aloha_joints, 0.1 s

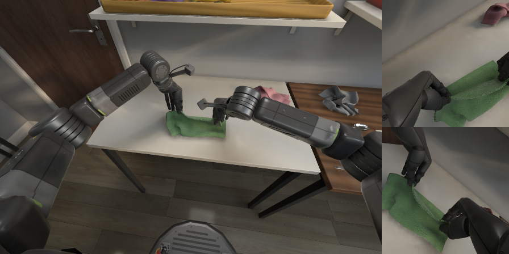R joints 76 28 -78 103 41 -74 67, 534 -23 71, 1 11 -99, 98 18 3, 0, tips 15 37 125, 19 52 126, 4 52 125, -12 47 122, -28 49 109. L joints 72 31 -60 83 62 -85 48, 567 129 76, -34 -19 -92, -94 2 34, 0, tips 14 -41 125, 20 -49 125, 4 -50 125, -13 -47 121, -27 -49 110. Torso joints 235. Base. Head 8 46. Camera 120 12 536, 62 10 -78, 14 -99 -1
[1.255, 0.536, -1.045, 1.452, 1.086, -1.482, 0.837, 0.00, 0.014, -0.041, 0.125, 0.020, -0.049, 0.125, 0.004, -0.050, 0.125, -0.013, -0.047, 0.121, -0.027, -0.049, 0.110, 1.318, 0.487, -1.356, 1.798, 0.718, -1.286, 1.165, 0.00, 0.015, 0.037, 0.125, 0.019, 0.052, 0.126, 0.004, 0.052, 0.125, -0.012, 0.047, 0.122, -0.028, 0.049, 0.109, 0.235, 0.000, 0.000, 0.000, 0.141, 0.802]

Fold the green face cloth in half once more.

[1.235, 0.589, -1.033, 1.574, 1.061, -1.458, 0.857, 0.00, 0.019, -0.073, 0.109, 0.019, -0.031, 0.117, 0.005, -0.042, 0.120, -0.013, -0.048, 0.122, -0.027, -0.049, 0.110, 1.323, 0.522, -1.335, 1.810, 0.769, -1.244, 1.109, 0.00, 0.019, 0.070, 0.109, 0.019, 0.034, 0.118, 0.005, 0.043, 0.121, -0.012, 0.048, 0.122, -0.028, 0.050, 0.109, 0.235, 0.000, 0.000, 0.000, 0.143, 0.802]
